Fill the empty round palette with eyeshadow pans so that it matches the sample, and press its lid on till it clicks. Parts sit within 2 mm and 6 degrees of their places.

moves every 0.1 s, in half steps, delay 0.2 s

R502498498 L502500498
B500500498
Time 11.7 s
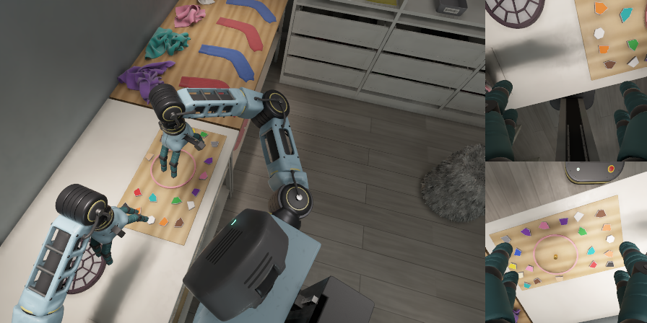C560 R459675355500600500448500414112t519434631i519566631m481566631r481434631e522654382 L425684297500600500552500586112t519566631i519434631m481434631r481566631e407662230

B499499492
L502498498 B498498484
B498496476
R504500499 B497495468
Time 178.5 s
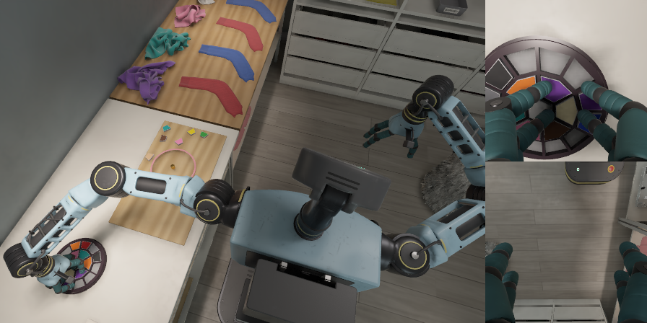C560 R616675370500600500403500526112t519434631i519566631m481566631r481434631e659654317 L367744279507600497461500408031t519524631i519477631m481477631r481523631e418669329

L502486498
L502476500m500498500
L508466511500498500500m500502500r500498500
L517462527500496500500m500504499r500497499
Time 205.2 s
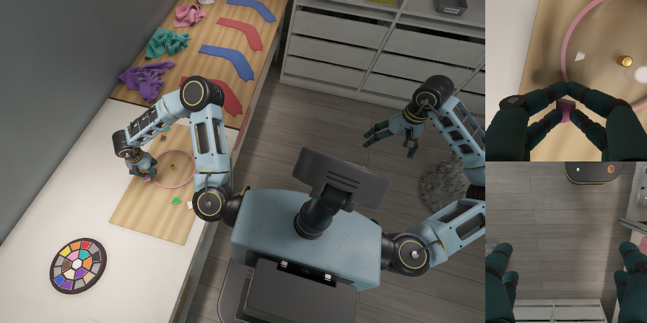C560 R616675370500600500403500526112t519434631i519566631m481566631r481434631e659654317 L410733365499599512598499518000t519506629i519495628m481488630r481512630e470637375

L425500345498414500500t500485491r500472483e401530469
L426500343498416500500e399536462
L426500341496416501500e400542453
L428500340496414501500t500485491i500524484m500529482r500471482e402544443
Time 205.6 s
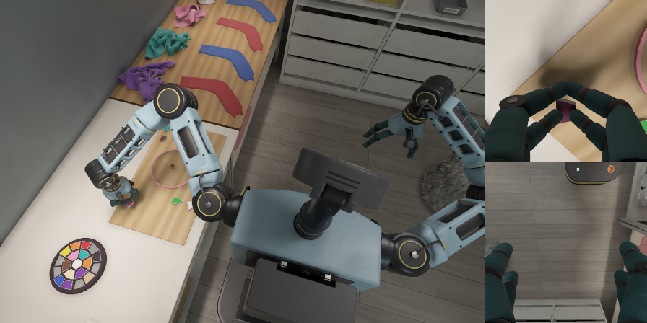C560 R616675370500600500403500526112t519434631i519566631m481566631r481434631e659654317 L396733338494599509576498565000t519505628i519495628m481488630r481512630e451642370

L430500340498414502500t500484491
L434500339498414502500
L435502337498414502500i500525483m500530481
L436508339498416502500
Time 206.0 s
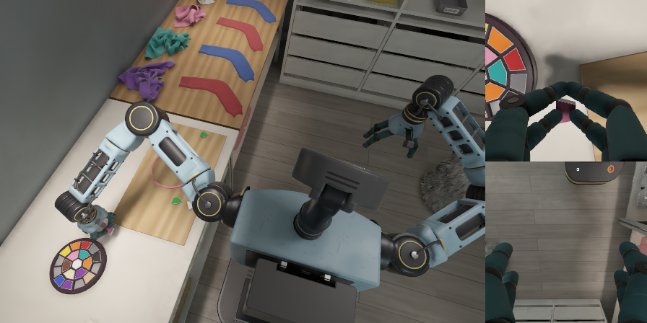C560 R616675370500600500403500526112t519434631i519566631m481566631r481434631e659654317 L383733310491600505533498595000t519505628i519495628m481488630r481512630e434650357

L442516350498422502500m500529482
L451524369498432502500i500524484
L466532403498448502500
L478536435498466502500
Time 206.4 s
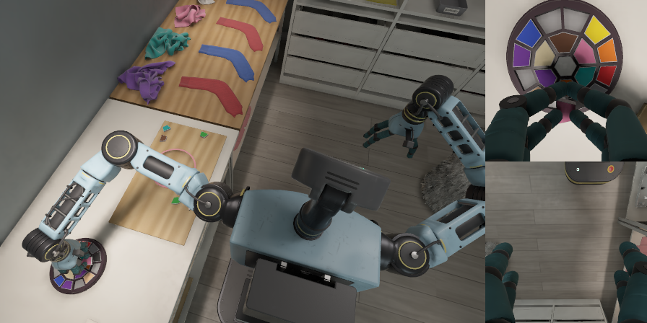C560 R616675370500600500403500526112t519434631i519566631m481566631r481434631e659654317 L372735283491600499483499599000t519505628i519495628m481488630r481512630e421663340

L488532466498482502500
L495524485
L499514494498498502500
hold
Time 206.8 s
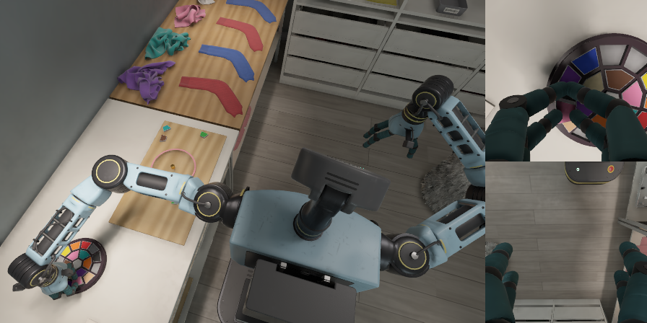C560 R616675370500600500403500526112t519434631i519566631m481566631r481434631e659654317 L368741272491600497463499593000t519505628i519495628m481488630r481512630e419668332

hold
hold
L500500500
L500502500500498500500
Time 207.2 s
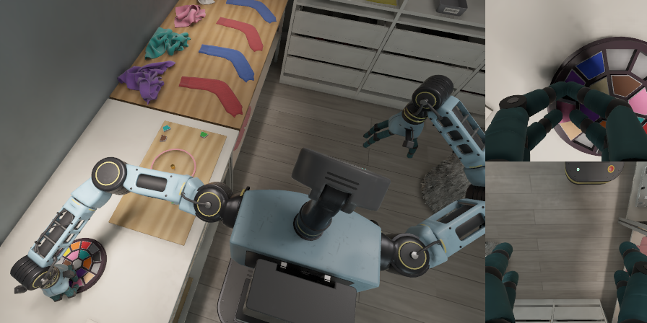C560 R616675370500600500403500526112t519434631i519566631m481566631r481434631e659654317 L368743272491599496463500593000t519505628i519495628m481488630r481512630e418668332

L500506500
L500508498
L502510498
L502508498
hold
